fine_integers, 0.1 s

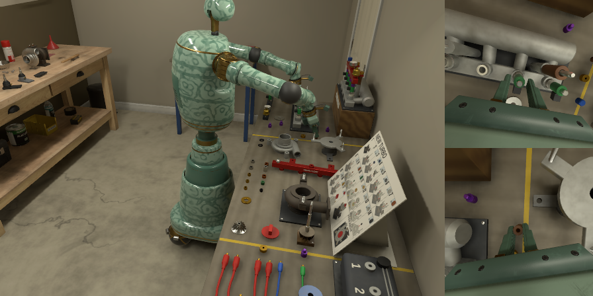R 507 -316 37, 36 -9 -93, -23 -97 0, 17. L 529 -65 98, 23 -12 -97, -47 -88 0, 34. Base. Camera -371 -1675 851, 23 83 -50, 96 -27 0
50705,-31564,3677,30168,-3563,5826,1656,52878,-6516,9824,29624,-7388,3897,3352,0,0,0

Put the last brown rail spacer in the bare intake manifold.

50783,-31487,6615,30168,-3560,5832,45,51497,-5727,11468,29623,-7392,3903,3652,-5,-20,-3
